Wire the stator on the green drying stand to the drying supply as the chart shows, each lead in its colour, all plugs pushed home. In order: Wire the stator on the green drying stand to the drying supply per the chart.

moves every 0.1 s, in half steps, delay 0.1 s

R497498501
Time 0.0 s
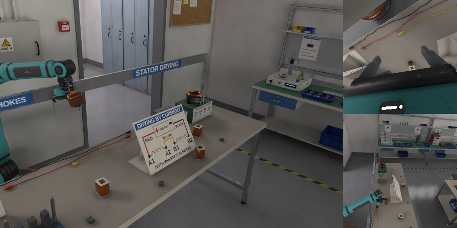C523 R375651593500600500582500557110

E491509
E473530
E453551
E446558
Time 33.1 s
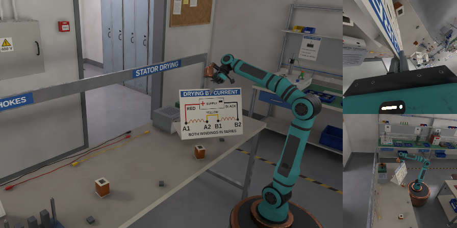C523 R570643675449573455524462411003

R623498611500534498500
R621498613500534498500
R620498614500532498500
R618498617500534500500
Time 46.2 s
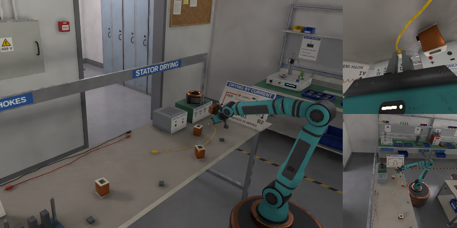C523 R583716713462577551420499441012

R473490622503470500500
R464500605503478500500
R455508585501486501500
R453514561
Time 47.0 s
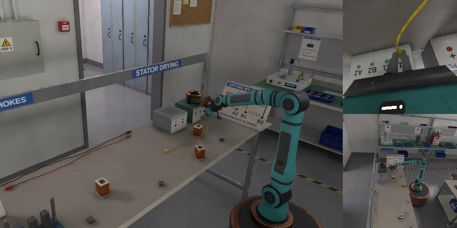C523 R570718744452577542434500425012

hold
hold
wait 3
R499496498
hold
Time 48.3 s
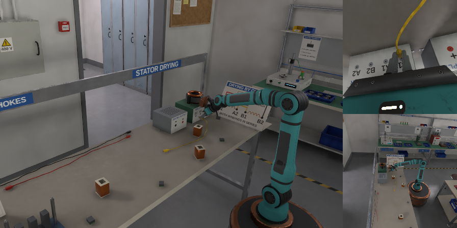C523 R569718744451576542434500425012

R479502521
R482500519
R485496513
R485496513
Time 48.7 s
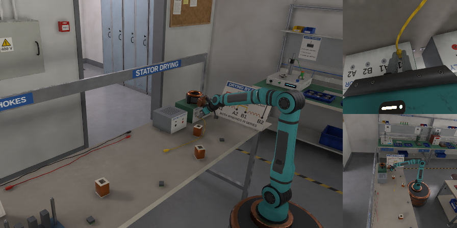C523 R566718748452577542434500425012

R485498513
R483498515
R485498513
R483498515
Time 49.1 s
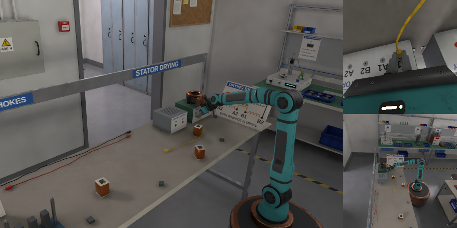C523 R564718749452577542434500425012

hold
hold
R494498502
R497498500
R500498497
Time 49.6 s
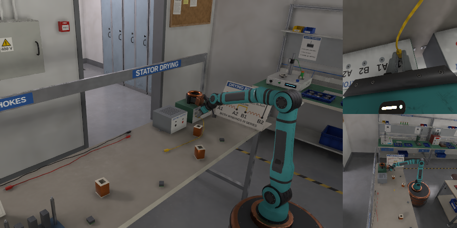C523 R563718750453578541434500425012

R502498496
R502498496501500502500
hold
hold
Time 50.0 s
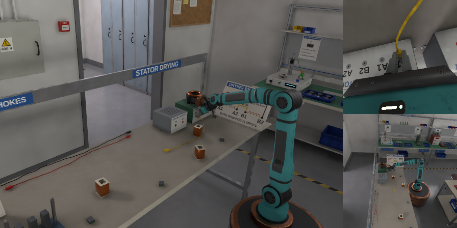C523 R563718750452577543434500425012

hold
R499498499500500500528
R499496499
R506486495
R513472488
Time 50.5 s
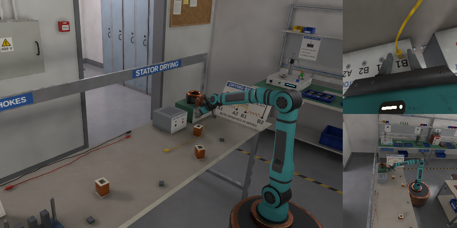C523 R563718750452577543434500425040

R524452479
R527436468500498500500
R518430444500490500500
R498432419500478500500
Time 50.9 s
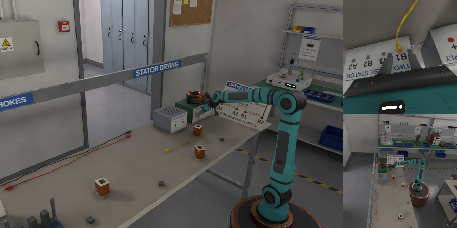C523 R567710746452577542434500425040

R465456398499466498500
R443476390499460498500
R428494385499456498500
R424498385499454498500
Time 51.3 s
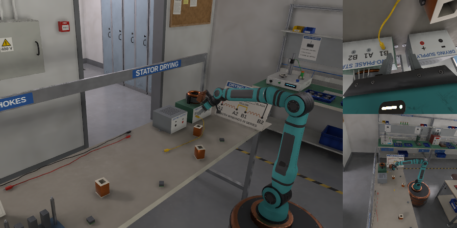C523 R561703729445577532450501413040

R423498382499452498500
R423498383497452499500
R425498383497452499500
R427498382498452499500
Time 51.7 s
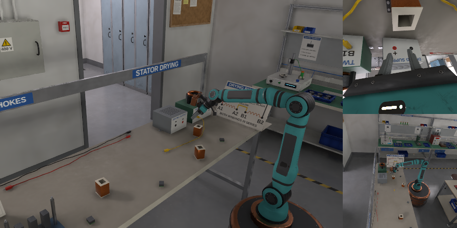C523 R547703709440578516476501403040

R426498383498452498500
R427496383498452498500
R426496384498454498500
R429498384500454498500
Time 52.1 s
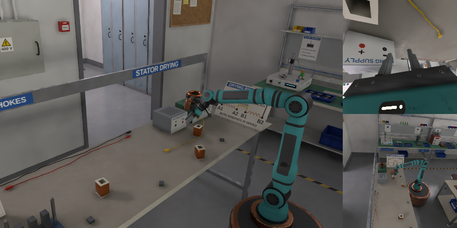C523 R534702688439579498504501400040

R429498382500454500500
R430498383498452500500
R432498387498454500500
R435498394499456498500
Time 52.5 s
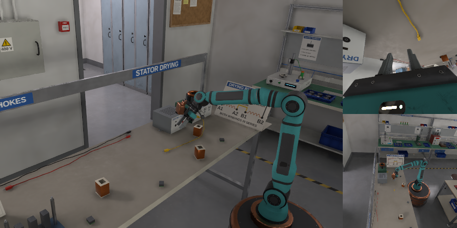C523 R522702668443580482532501405040

R448496410498464499500
R460498432498472499500
R479498462
R492498482500492500500
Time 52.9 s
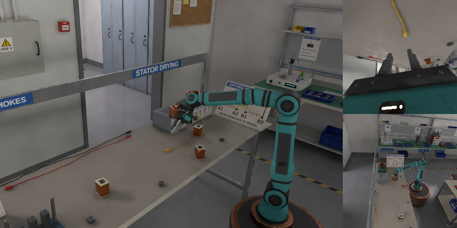C523 R513702653449580470550500414040

hold
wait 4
R502498501
R503498502
hold
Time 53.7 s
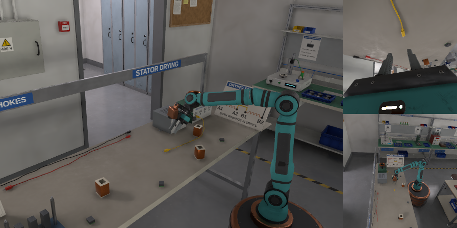C523 R512702652449581469552500415040

hold
hold
R496516491
R491540480
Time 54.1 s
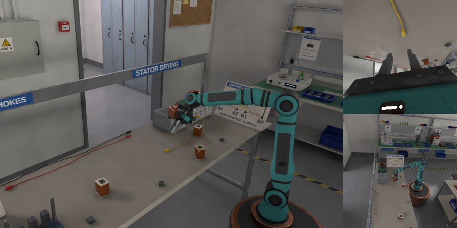C523 R512702652449580469552500415040

R483572466500498500500
R478590459
R477598458
R477596465500498500500
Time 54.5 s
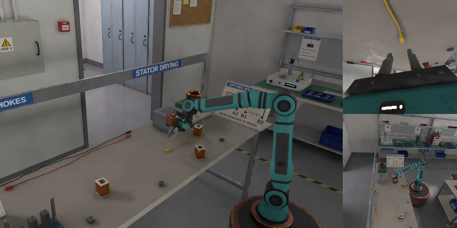C523 R509715647450581469553500415040

R483578475
R490556486
R496532495
hold
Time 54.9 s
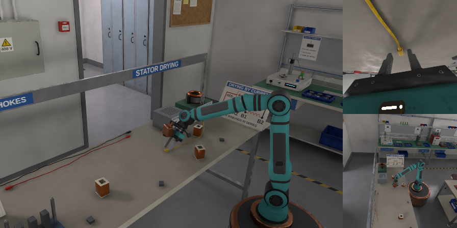C523 R505729643450581468553500416040

hold
R503496499500500500496
hold
R503496499500500500462
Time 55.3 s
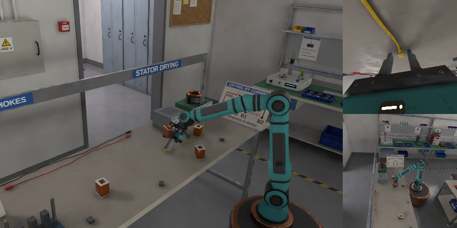C523 R505730643450581468554500416036

hold
hold
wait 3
R503474499
R505450503
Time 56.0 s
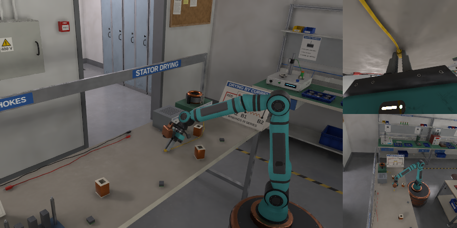C523 R505730643450581468554500416012

R519422519499506502500
R535410539499512502500
R552410563499518502500
R564414577500522500500
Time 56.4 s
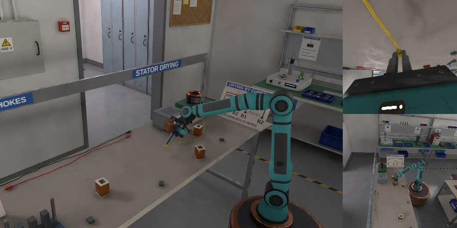C523 R508720645449580470551500414012

R570422585500524500500
R572424584500524500500
R573426585502524501500
R575428586502526501500
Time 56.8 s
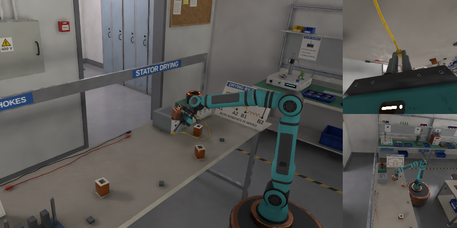C523 R519705660445580476539500408012

R577434589502528501500
R579442592500530500500
R583452595500532500500
R586462597500532498500
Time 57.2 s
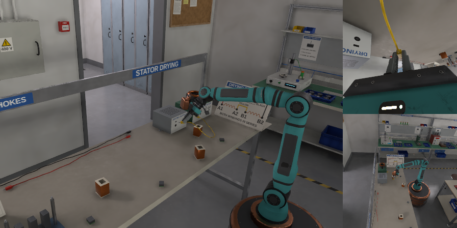C523 R532694675441579486523500403012

R589470598502534500500
R591480600502536500500
R591492601502538500500
R593500601502538500500
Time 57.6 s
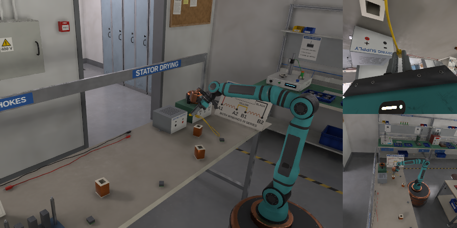C523 R547688692439579498503500400012

R592508600500538500500
R592514601500536500500
R591520601502534498500
R587524603502534498500
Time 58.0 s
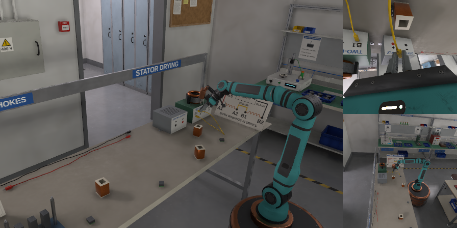C523 R563689710439579511481499402012

R585530603502532500500
R583536603502530499500
R579542604502528499500
R576546603502526499500
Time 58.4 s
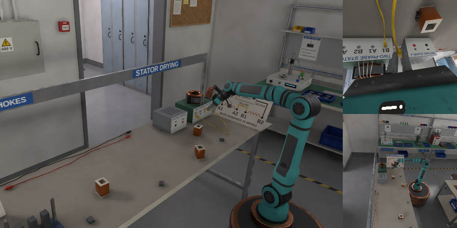C523 R578694728443579522463499407012

R575548602502526499500
R575550601502524499500
R573552601502524499500
R573552603500524500500
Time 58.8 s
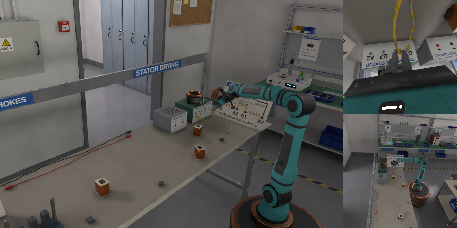C523 R591702746447579531449499414012

R570552602500524500500
R562550601502522499500
R531546592502516499500
R498542578502512499500
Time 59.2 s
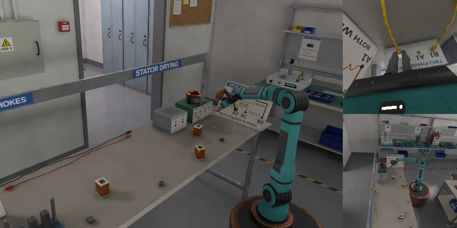C523 R603711764451579538438499422012

R472532560
R464522541
R473510524
hold
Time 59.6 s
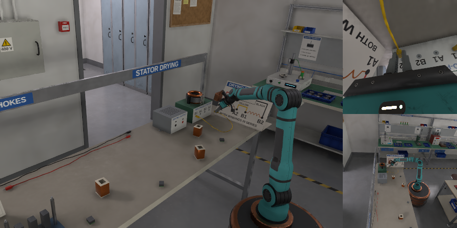C523 R601717777454579541434500425012

R497498500
hold
hold
hold
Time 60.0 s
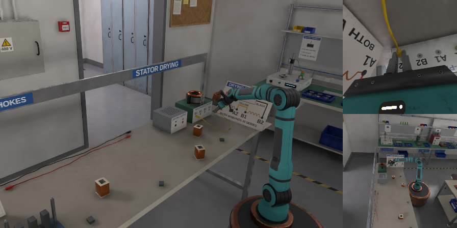C523 R600718778454579541434500425012

hold
hold
R499498496
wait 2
R497496497
hold
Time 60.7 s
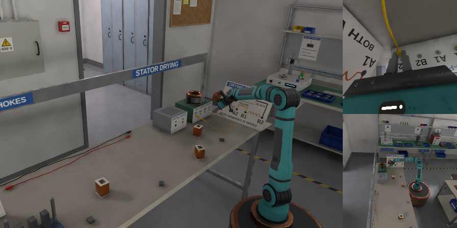C523 R599718778454579541434500425012

hold
hold
R491498508
R482498519501500501500
R476498524
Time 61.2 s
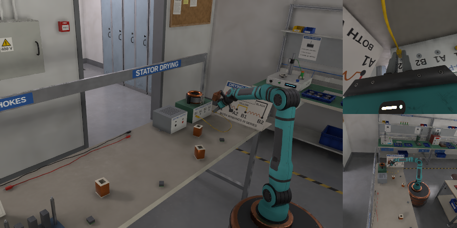C523 R599718778454579541434500425012

R479498519
R482496513
R484496512
R482496513
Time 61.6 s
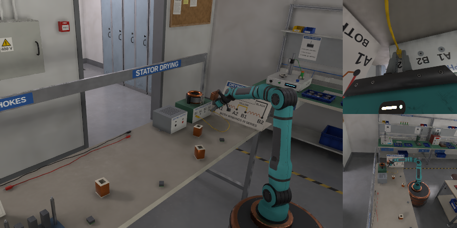C523 R595718782453578541434500425012

R481496514
R482496513
R482496513
hold
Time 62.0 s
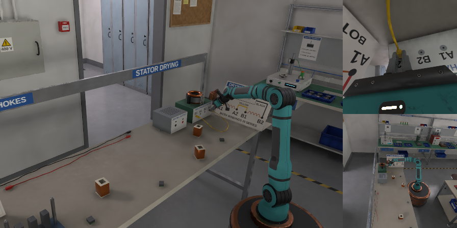C523 R593718784454579540434500425012

R490496506
R493496504
R497496500
R499496499
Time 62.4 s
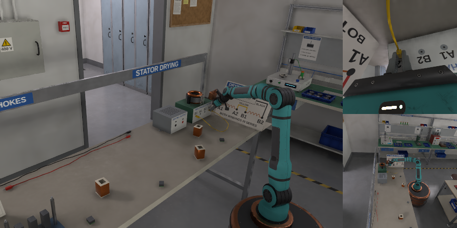C523 R593718784454580540434499425012

R500496497
R500496497
hold
hold
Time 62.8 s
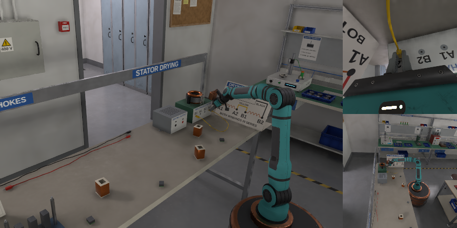C523 R593718784454579541434500425012

R499496499501500501528
R499494499
R503486495
R511472488
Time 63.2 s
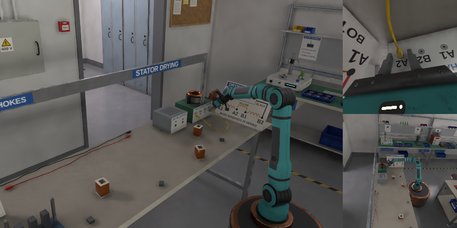C523 R593718784453578541434500425040

R521452479
R525436467
R512426450500504500500
R488426433500508500500
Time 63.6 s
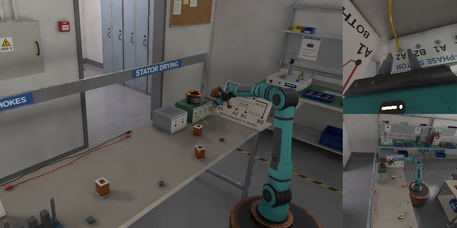C523 R596710780453578541434500425040

R452440422500514500500
R423458419500518500500
R402474419500520500500
R399478418500520500500
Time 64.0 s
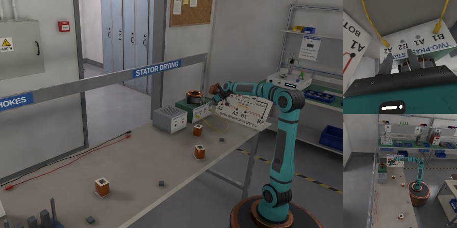C523 R587701767457578545427500431040

R400478417500520500500
R401478418500520500500
R400478420500520500500
R399480421500522500500
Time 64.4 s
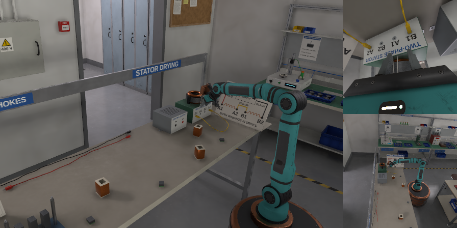C523 R570697753463578550419500441040

R399482421499522502500
R397482423499522502500
R397484423499522502500
R395486425500524500500
